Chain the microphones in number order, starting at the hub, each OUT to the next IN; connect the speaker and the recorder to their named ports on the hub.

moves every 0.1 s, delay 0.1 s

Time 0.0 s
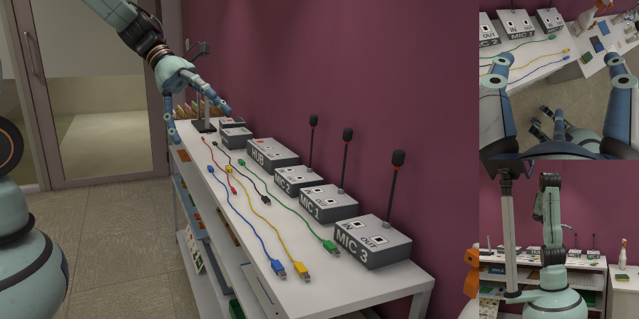C521 R483543435561566457446496416142t500418647i571541647m429541647e397454407

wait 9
Rt500501500i499500500m501500500
Rt500512500i490494500m510494500
hold
Rt500510499i491495499m509495499
Rt500507499i491495499m509495499
Rt500506500i490495500m510495500
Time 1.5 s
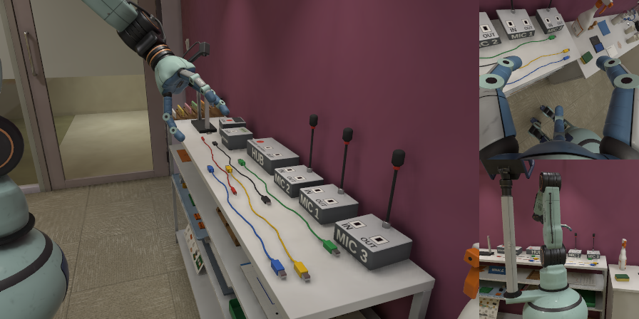C521 R483543435561566457446496416123t500430647i560535647m440535647e397454407

Rt500505500i490494500m510494500
Rt500506500i489494500m511494500
Rt500507500i490494500m510494500
Rt500508500i490494500m510494500
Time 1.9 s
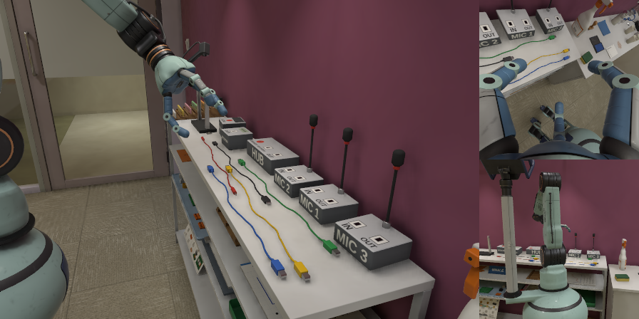C521 R483543435561566457446496416100t500438646i548528647m452528647e397454407

Rt500508500i490494500m510494500
Rt500509500i490494500m510494500
Rt500509500i490494500m510494500
Rt500511500i490494500m510494500
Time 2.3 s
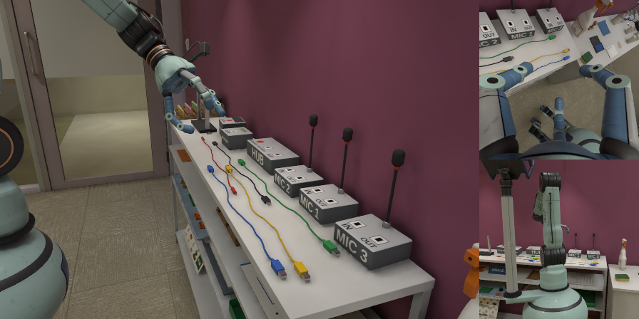C521 R483543435561566457446496416075t500448646i537521647m463521647e397454407

Rt500512500i490494500m510494500
Rt500512500i489494500m511494500
Rt500512500i494497500m506497500
Rt500512500i495497500m505497500
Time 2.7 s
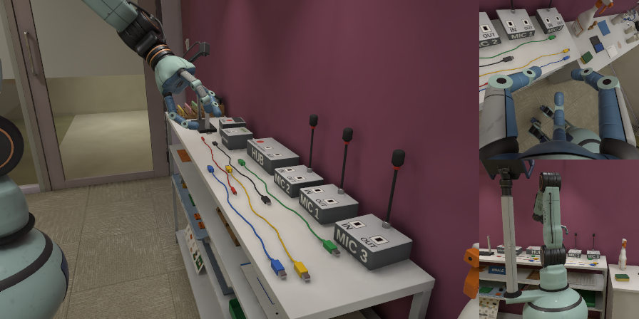C521 R483543435561566457446496416047t500462647i525514647m475514647e397454407

Rt500512500i497498500m503498500
Rt500503499i493496498m507496498
Rt500513494i480489490m520489490
Rt500505498i494496497m506496497
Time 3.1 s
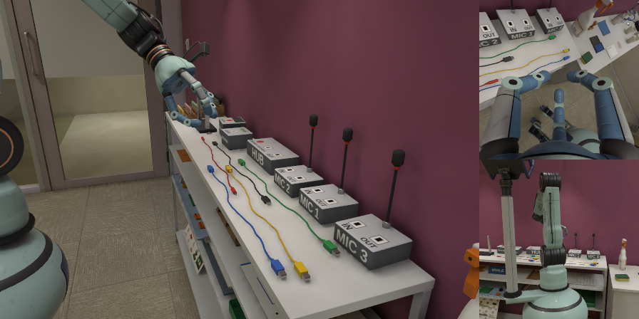C521 R483543435561566457446496416029t500475646i519511646m481511646e397454407

Rt500512496i489493494m511493494
Rt500496503i507504504m493504504
Ri511506505m489506505
hold
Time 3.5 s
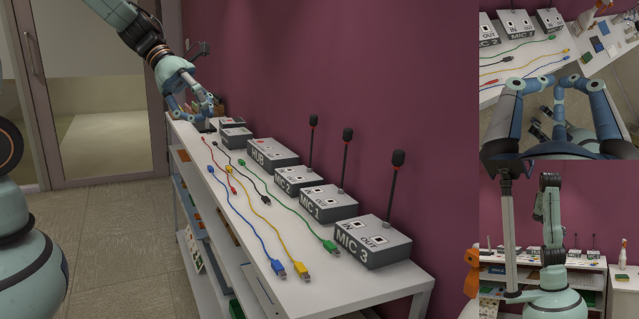C521 R483543435561566457446496416006t500484643i508504641m492504641e397454407

Rt500498502
hold
B503501495
B511505483
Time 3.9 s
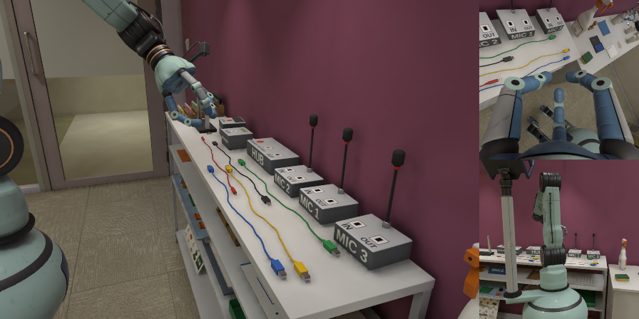C521 R483543435561566457446496416027t500478647i519511646m481511646e397454407

B522509466
B532513451
B539515441
R501500501 B542516435
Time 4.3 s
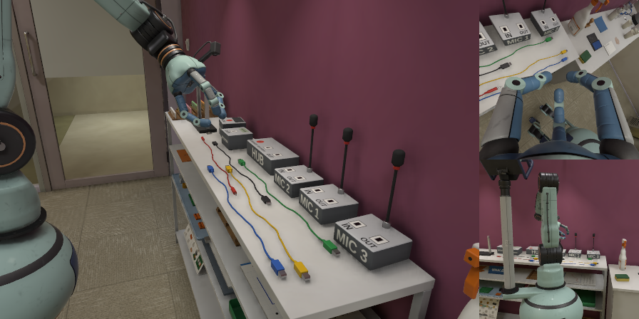C521 R490542434557566452438496421027t500478647i519511646m481511646e401454414

B543516433
B541515436
B536513445
B527510459
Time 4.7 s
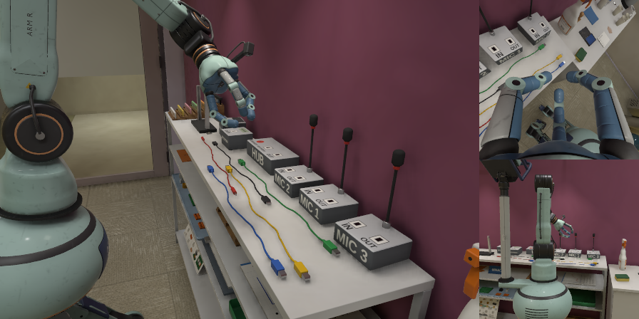C521 R505542431546566441424496435027t500478647i519511646m481511646e414454429

B516507474
B506503490
hold
hold
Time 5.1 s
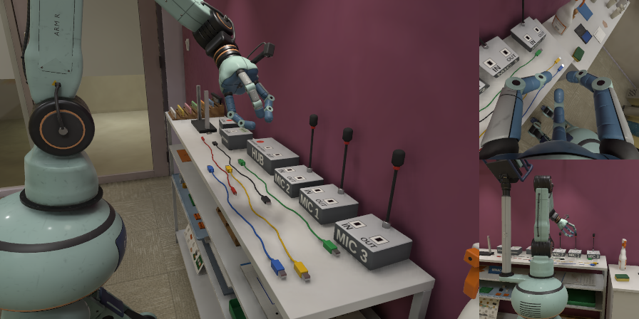C521 R512543429541566437419495442027t500478647i519511646m481511646e421454435

hold
hold
hold
hold
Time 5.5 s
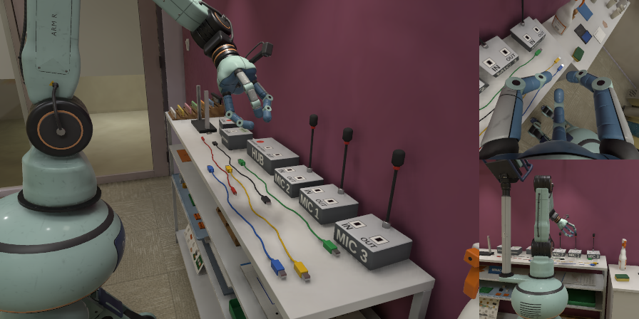C521 R511542428541566438419496442027t500478647i519511646m481511646e420454434

hold
R500503500
R500509500e500509500
R499516500e499518499
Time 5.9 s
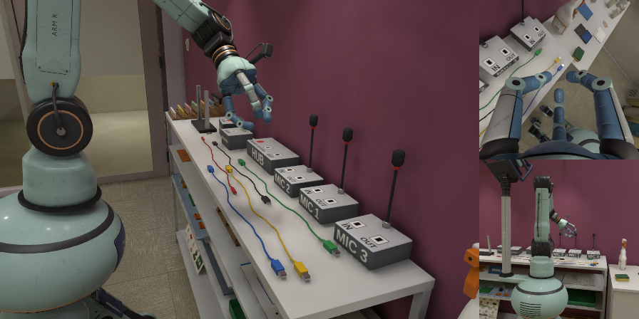C521 R511543428541566438419496442027t500478647i519511646m481511646e421454434

R498522499e499523499
R499525500e502522501
R501524500e502521501
R502520501e501520500
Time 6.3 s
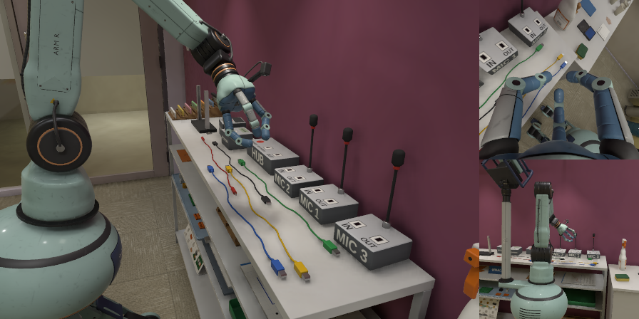C521 R510554428541566438419495442027t500478647i519511646m481511646e421462435

R501519500e500520500
R500519500e500520500
R500519500e500519500
R500520500e501519500
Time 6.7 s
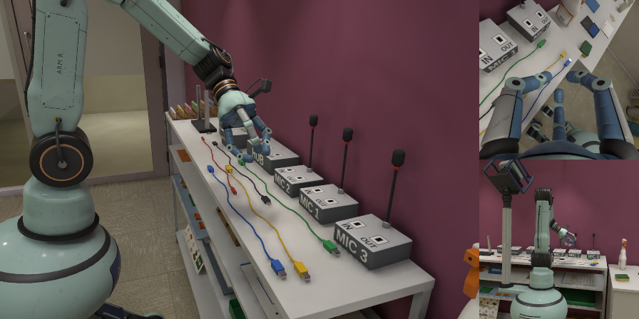C521 R511563428541566438419496442027t500478647i519511646m481511646e421471435

R500517500e499519499
R500512500e497518498
hold
hold
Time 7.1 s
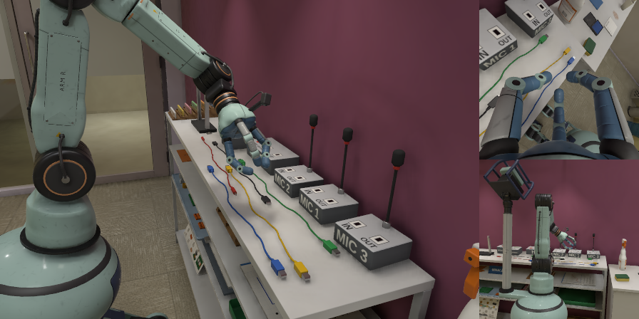C521 R511569428541566437419495442027t500478647i519511646m481511646e421479434

hold
hold
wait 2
R499501501501501500500
R498504505505504499500
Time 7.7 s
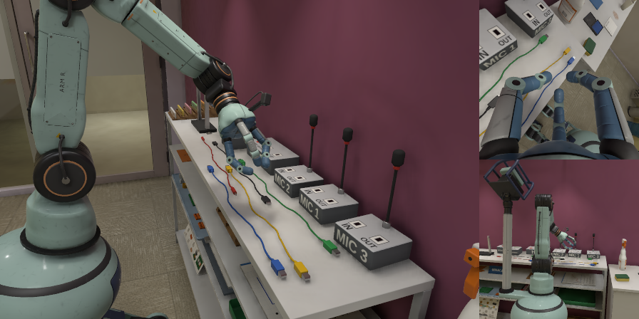C521 R511569428541566438419496442027t500478647i519511646m481511646e421480434

R497509509509507499500
R495512514512511498500
R493515520517515498500
R492518527521519498500
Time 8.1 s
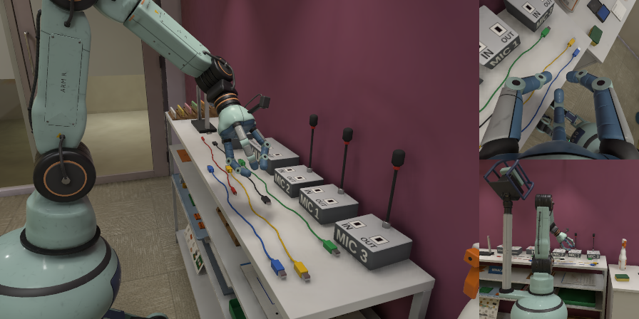C521 R509572432536573442413504451027t500478647i519511646m481511646e422480435

R492519534524524497500
R491518541526528498500
R492516548528530499500
R493513556531533500500
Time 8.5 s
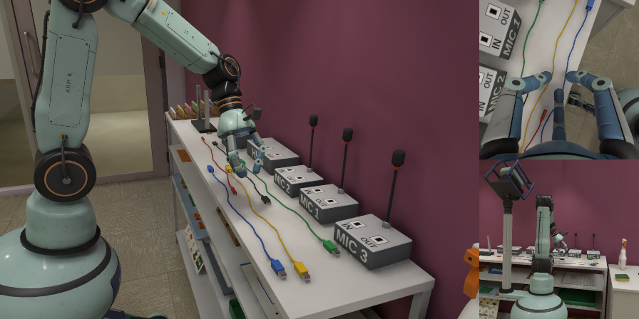C521 R505581447523589460403519487028t500478647i519511646m481511646e426481437

R493510560531538502500
R490508557529542507500
R487505554528546511500
R484503548526549516500
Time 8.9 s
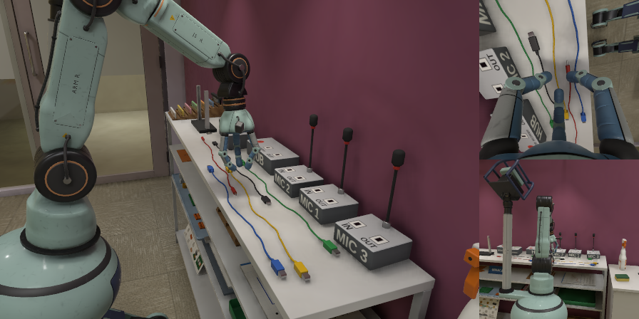C521 R501586473507600494413509548028t500478647i519511646m481511646e431482439

R482503538522549521500
R484501532521549524500
R489496529519547525500
R496492527518545526500
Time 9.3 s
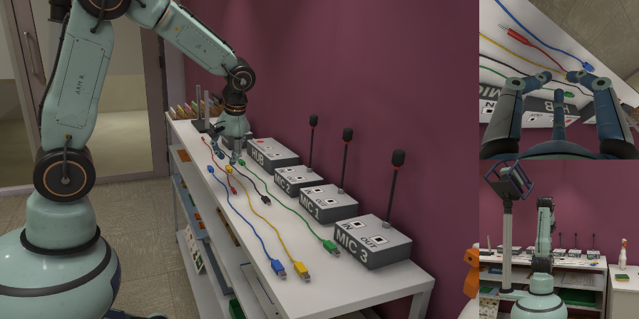C521 R494587492488595530471468590028t500478647i519511646m481511646e434484441

R502490525517542525500
R508488521516538524500
R512487517515534523500
R514487513513529520500
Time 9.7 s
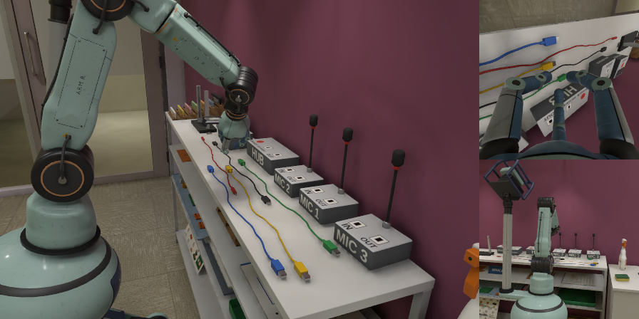C521 R494582504486577562542448574028t500478647i519511646m481511646e436484440

R514488510511525518500
R513490506510520514500
R512492504508516511500
R508495502506511508500
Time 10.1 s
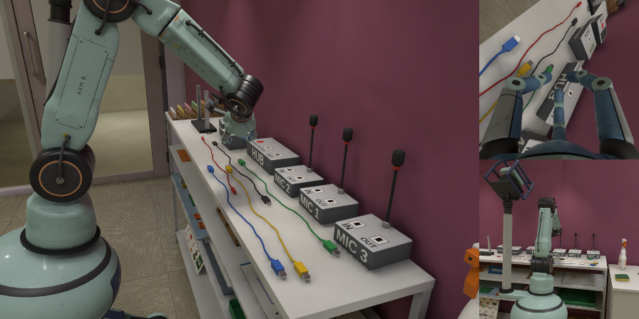C521 R501576509494562578579455542028t500478647i519511646m481511646e438485440

R504497501503506504500
hold
hold
R501502500
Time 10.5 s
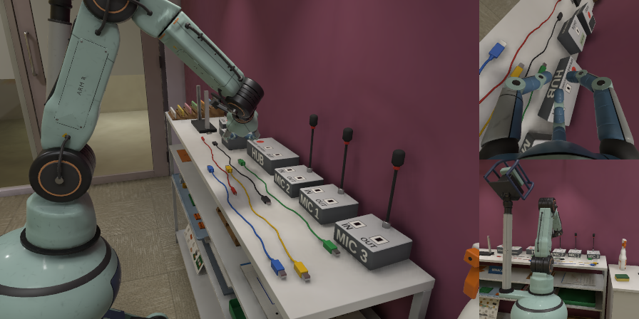C521 R503574510498558582586459531028t500478647i519511646m481511646e439485440

R502510501
R502520501
R503530501
R504534501
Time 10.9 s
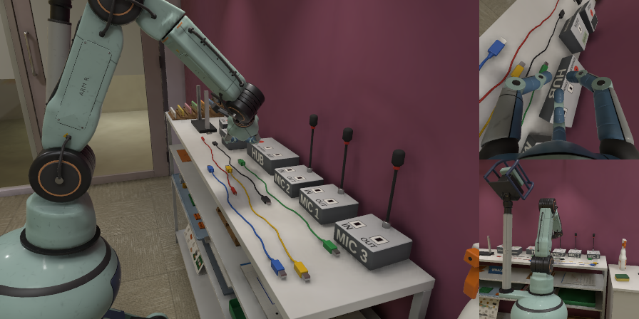C521 R504579510498557582586459531028t500478647i519511646m481511646e442486441

R503529501
R502519501500500500500
R501510500
R500504500
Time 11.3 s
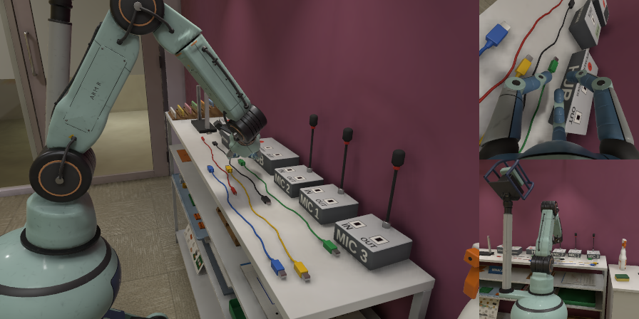C521 R505591511498557582586459531028t500478647i519511646m481511646e450491443

R500502500
hold
hold
hold
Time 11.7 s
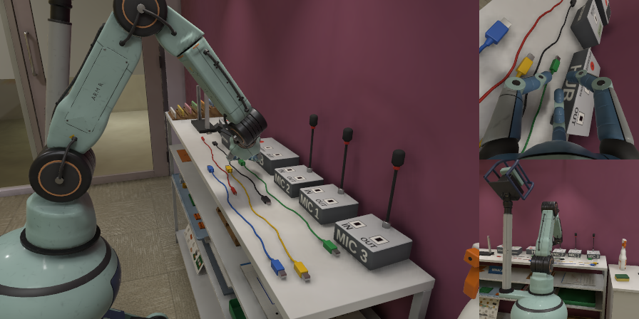C521 R505592511498557582586459531028t500478647i519511646m481511646e451491444

R499504510
R499509520
R499512524
R499513522
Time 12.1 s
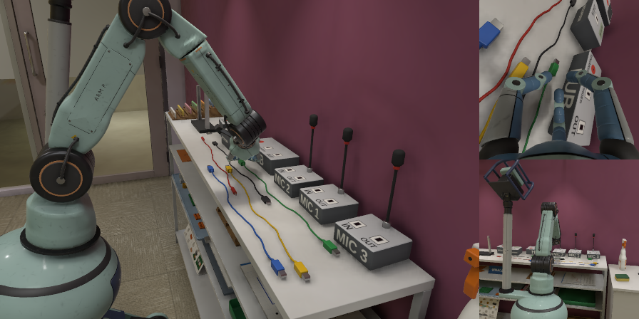C521 R505594516498557582586459531028t500478647i519511646m481511646e452493445

R499513517500500500500
R499512511
R500512507
R500511505
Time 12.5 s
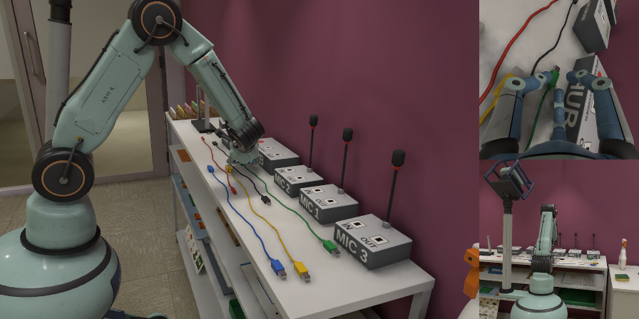C521 R505600523498557582586459531028t500478647i519511646m481511646e456496450

R499507503
hold
hold
R500502500t500498500
hold
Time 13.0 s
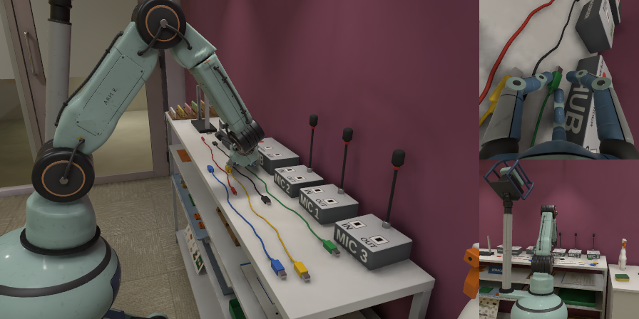C521 R505602524497558582586459531027t500480647i519511646m481511646e458498451

hold
Rt500506500i490495500m509495500
Rt500501499i498499499m502499499
Rt500505498i493497497m506496497
Rt500508497i492495495m509494495
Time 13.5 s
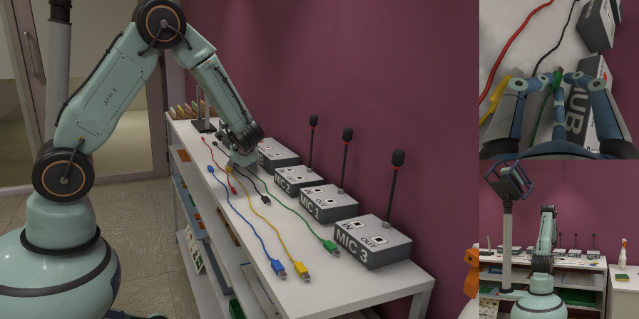C521 R505602524497558582586459531019t500482646i515508646m484509646e458498451

Rm510494495
Rm508494496
R500501500t500507497i497498499m507493496
Rm507492496
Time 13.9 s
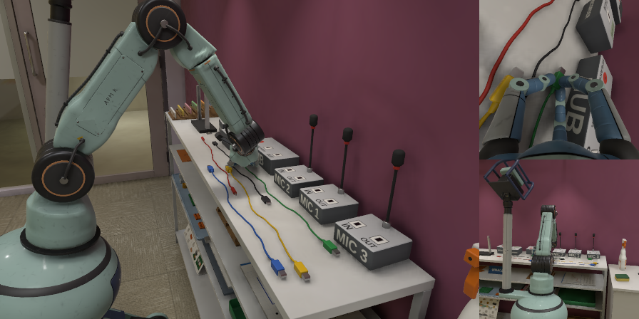C521 R505602524498558582586459531010t500485646i507504642m488510645e458498451

Rt500507497
hold
hold
R500501501m506491496
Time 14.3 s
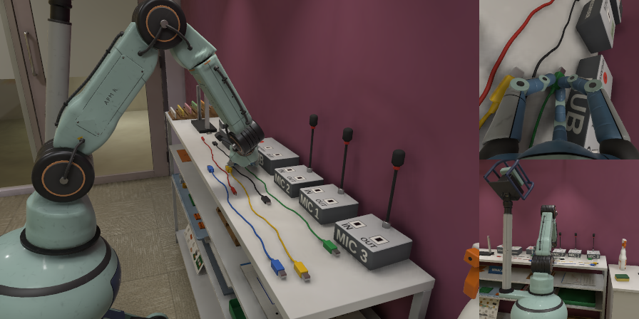C521 R505602524498558582586459531009t500485646i506503642m488510645e458498451

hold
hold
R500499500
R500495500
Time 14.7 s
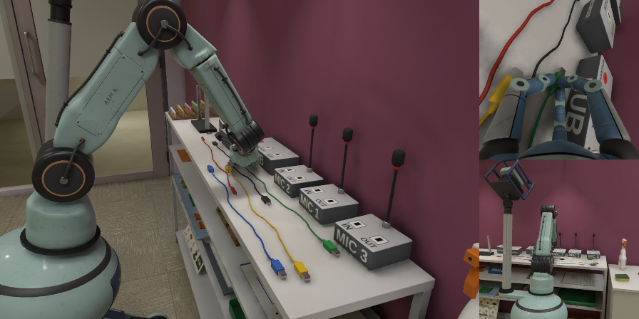C521 R505602524497558582586459531009t500485646i506503642m487510645e458498451

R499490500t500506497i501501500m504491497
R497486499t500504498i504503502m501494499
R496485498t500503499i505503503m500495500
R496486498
